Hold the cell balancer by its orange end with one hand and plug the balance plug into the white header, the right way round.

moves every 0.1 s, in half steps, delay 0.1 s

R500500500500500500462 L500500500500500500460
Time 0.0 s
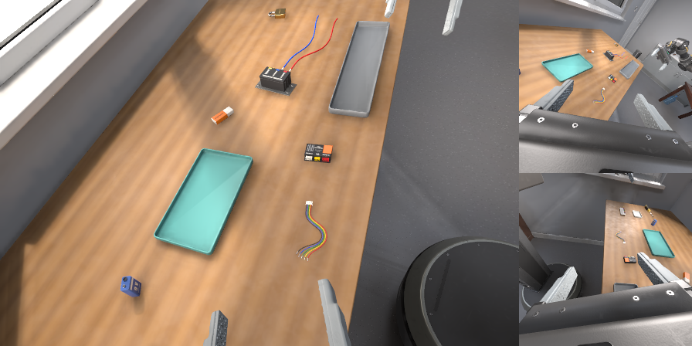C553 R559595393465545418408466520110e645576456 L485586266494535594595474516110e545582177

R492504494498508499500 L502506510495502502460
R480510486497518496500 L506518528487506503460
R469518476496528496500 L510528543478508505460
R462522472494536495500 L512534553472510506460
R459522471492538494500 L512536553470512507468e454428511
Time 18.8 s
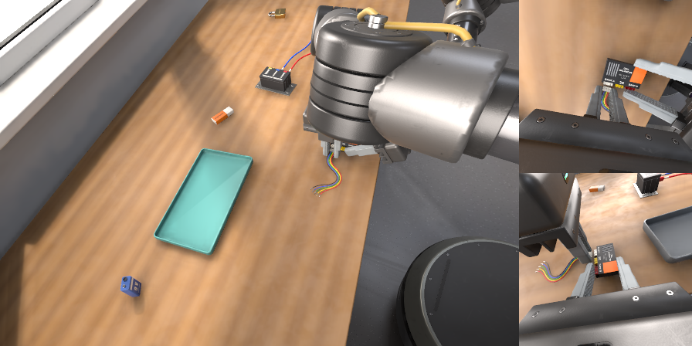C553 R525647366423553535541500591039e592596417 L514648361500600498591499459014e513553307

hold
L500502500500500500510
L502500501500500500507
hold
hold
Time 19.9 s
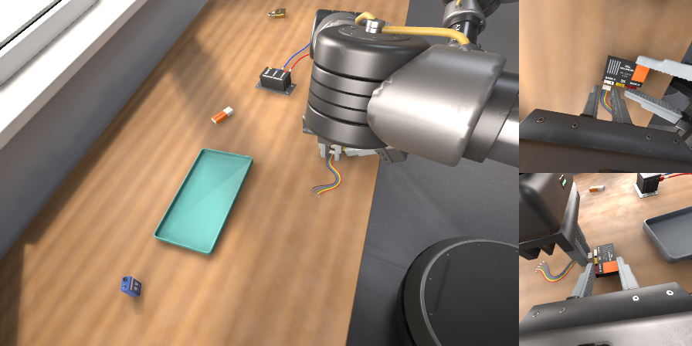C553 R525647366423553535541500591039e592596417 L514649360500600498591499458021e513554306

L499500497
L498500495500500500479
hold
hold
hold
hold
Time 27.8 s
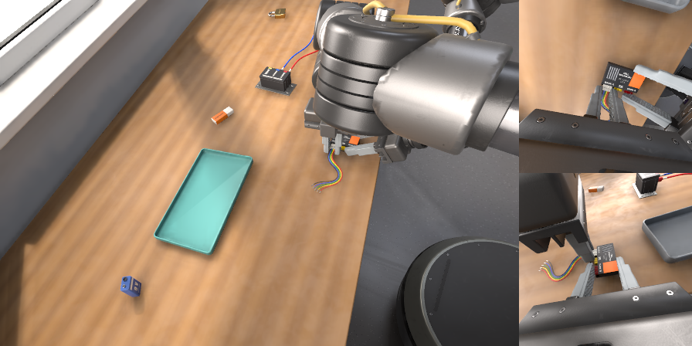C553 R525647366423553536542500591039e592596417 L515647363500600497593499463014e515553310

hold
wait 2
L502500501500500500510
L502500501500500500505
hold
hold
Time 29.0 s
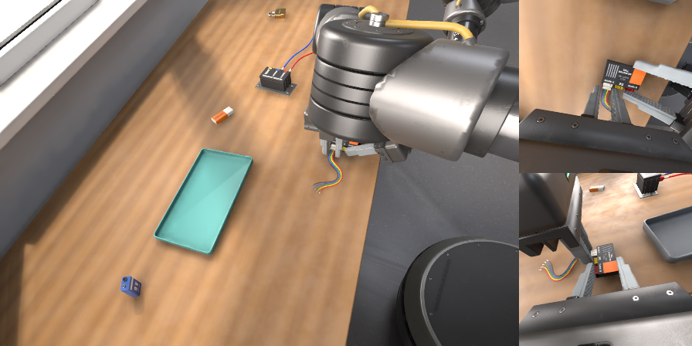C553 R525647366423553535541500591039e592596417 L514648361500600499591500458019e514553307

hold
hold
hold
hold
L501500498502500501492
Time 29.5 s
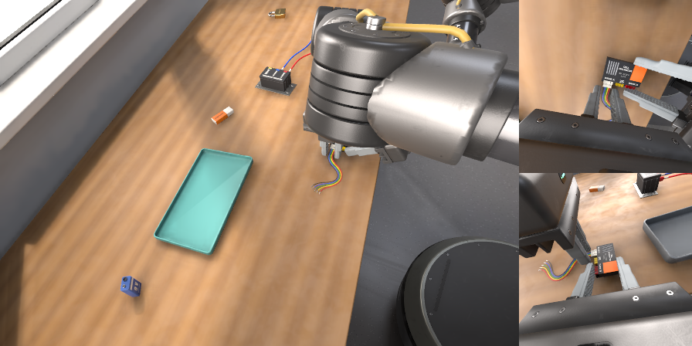C553 R525647366423553535541500591039e592596417 L514648361500600499590500457019e513553306

hold
L500500500
hold
hold
L502500505500502500500
L504500511
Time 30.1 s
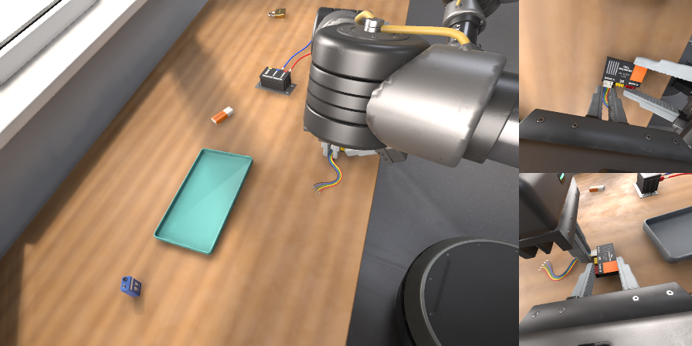C553 R525647366423553535541500591039e592596417 L514648361499600500590501457011e512553306

L506500514501504498500
L507500517
L508500520503504499500
L509500522503504499500
L511500523504504497500
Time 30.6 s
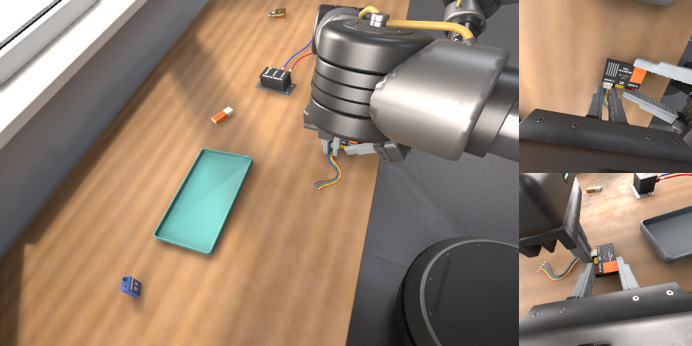C553 R525647367424553537544499590039e592596417 L514648363500600499589500455011e514553308

L511500523
L511500519505502498500
hold
hold
L505500503503498499500
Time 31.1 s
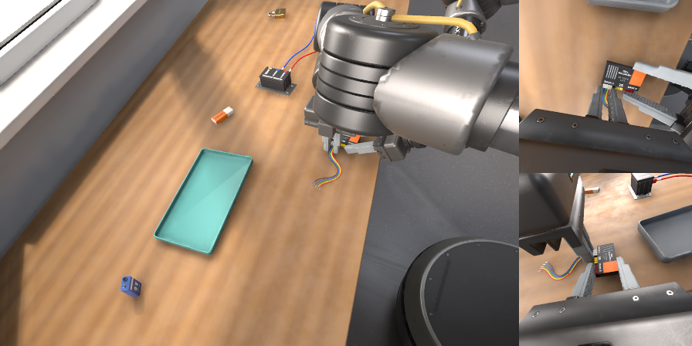C553 R526647368424553539545499589040e592597417 L515648365500600500589500454011e515553310

L503498495503496499500
L501498489500496500500
L499498488500496500508
hold
L502500496
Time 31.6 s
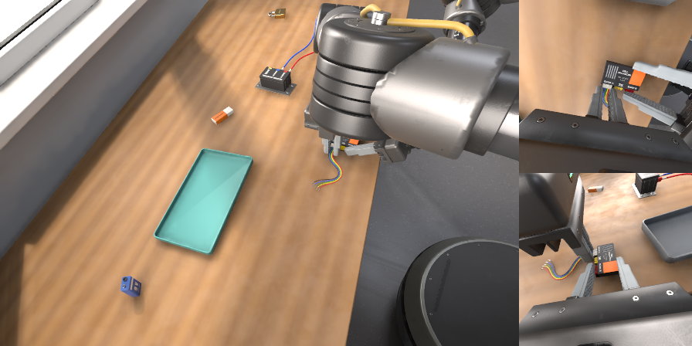C553 R525647366423553536542500591040e592596417 L515648363499600499590500456011e514553308

hold
hold
L499500502
L501500503500500500492
hold
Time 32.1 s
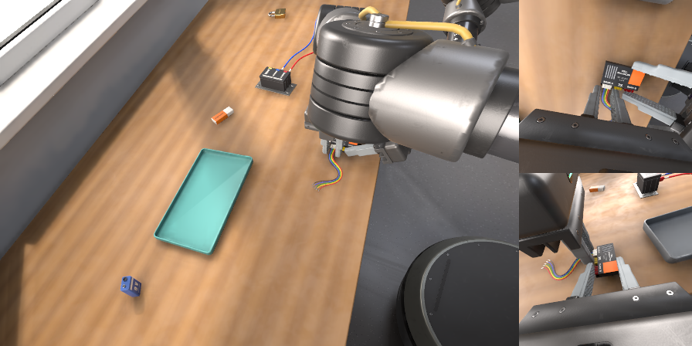C553 R525647366423553535541500591039e592596417 L515648362499600499590500457019e514553308

hold
hold
hold
L499500497500500500496
L498500495
hold
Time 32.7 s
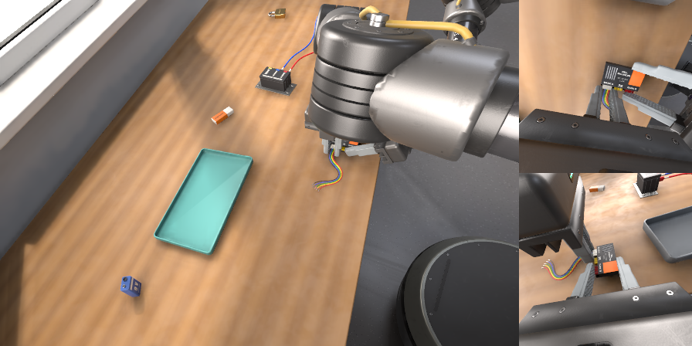C553 R525647366423553535541500591039e592596417 L515648362499600499590500457014e514553308

hold
hold
L500500500500500500510
L500500500500500500506
L500500500
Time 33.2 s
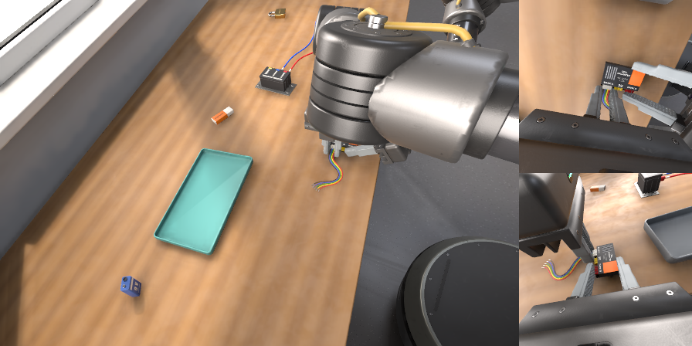C553 R525647366423553535541500591039e591595417 L515648362499600500590500457021e513553307

L502496501
L502484501
R501500498500500500517 L500468500
L494450499
L483438498
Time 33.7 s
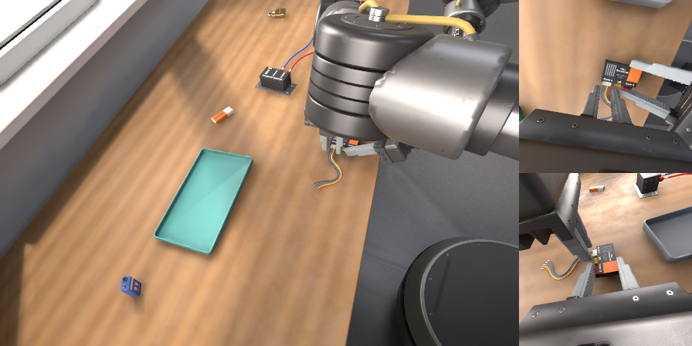C553 R525647366423553535541500591040e591596417 L515644362499600500590501457020e513551307

L457430497
R503498499 L436426495
R511488496 L434434494e504440496
R520476492 L449450495e508450502
R531458486 L472472497e506468501
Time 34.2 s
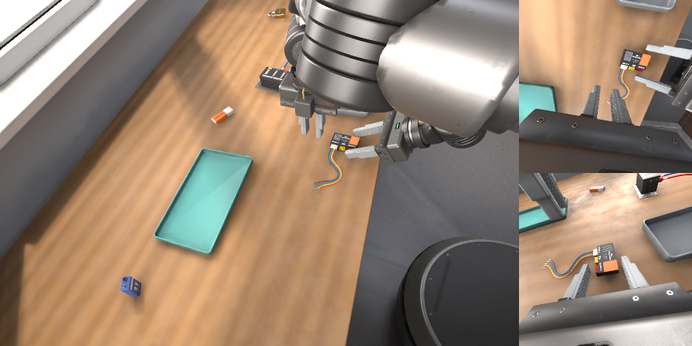C553 R526645365423553535541500591056e592596417 L503627361500600500590500457020e512539304

R539446484 Le502492501
R541432480
R541426480
R536432482
R526448488e495500493
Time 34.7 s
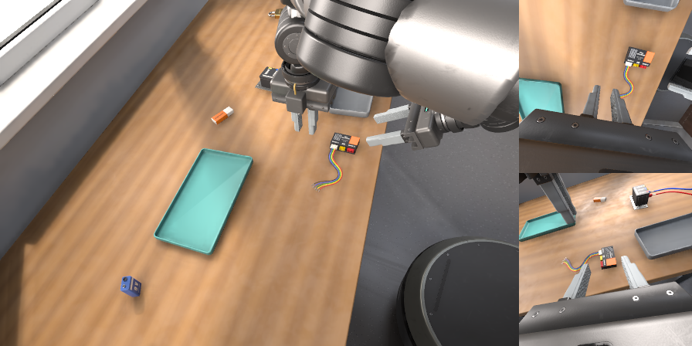C553 R536630361423553535541500591056e595599418 L500625361499600500590500457020e513535304

R514470494
hold
hold
hold
R501500498 L500498500
hold
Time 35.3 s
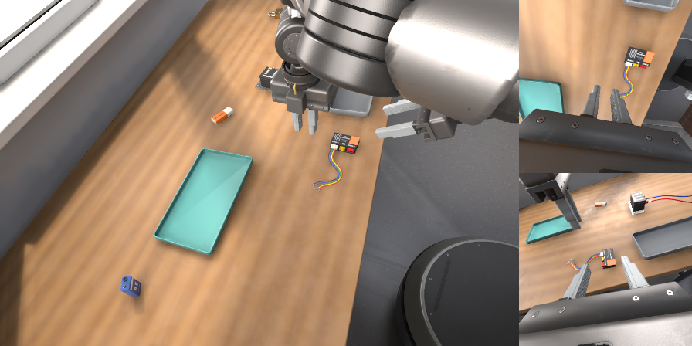C553 R539625360423553535541500591056e594599417 L500625361499600500590500457020e513535304

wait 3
L500498500
hold
hold
L500500500
hold
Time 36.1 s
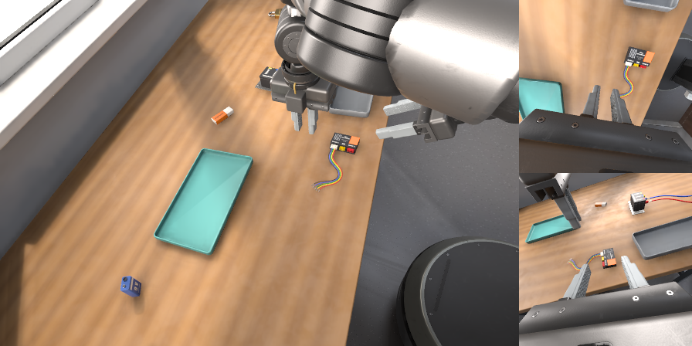C553 R539625360423553535541500591056e594599417 L500625361499600500590500457020e513535304

hold
hold
hold
hold
hold
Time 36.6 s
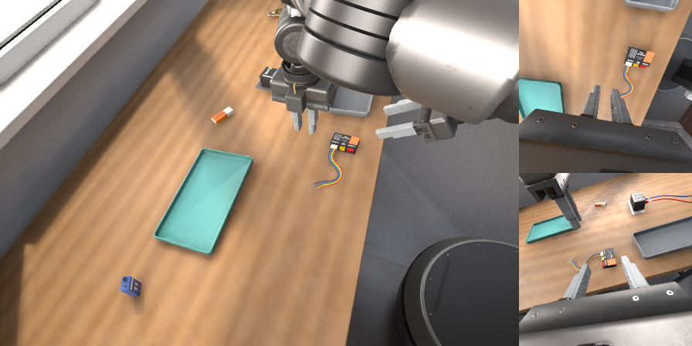C553 R539625360423553535541500591056e594599417 L500625361499600500590500457020e513535304

done
